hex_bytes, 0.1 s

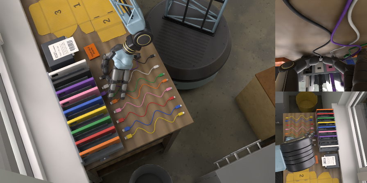R -135 1303 539, -56 75 -35, 40 -12 -91, 8, tips 0 -18 158, 30 120 162, 0 14 160, -30 113 167. Camera 2052, 0 94 34, 100 0 0

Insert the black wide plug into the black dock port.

800800800800800800FFF8008008008007F180C8008008008007F2809
